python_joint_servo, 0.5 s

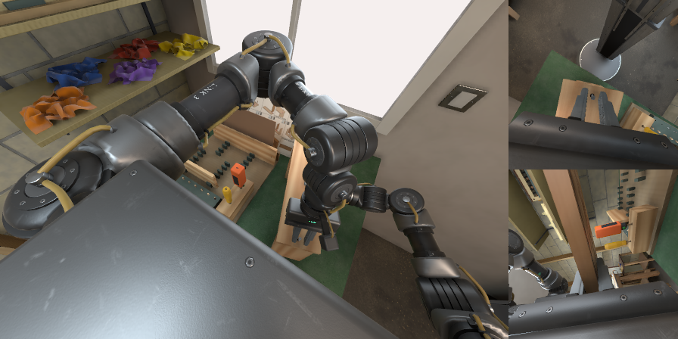R joints 39 15 -43 76 -71 31 109, 446 49 257, -33 95 0, 0 0 -100, 15. L joints 94 1 -95 128 -68 11 57, 265 -4 289, -29 -10 -95, -33 94 0, 21. Torso joints 877. Base. Head 34 55. Camera 110 40 762, 47 32 -82, 56 -83 0
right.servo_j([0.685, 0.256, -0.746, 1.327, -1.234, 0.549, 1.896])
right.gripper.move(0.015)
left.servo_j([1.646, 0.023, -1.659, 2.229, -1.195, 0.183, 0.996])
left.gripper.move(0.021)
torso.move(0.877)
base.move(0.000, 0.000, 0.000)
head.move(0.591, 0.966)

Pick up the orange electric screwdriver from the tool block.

right.servo_j([0.684, 0.256, -0.747, 1.328, -1.231, 0.547, 1.891])
right.gripper.move(0.000)
left.servo_j([1.707, 0.077, -1.614, 2.255, -1.209, 0.268, 0.968])
left.gripper.move(0.066)
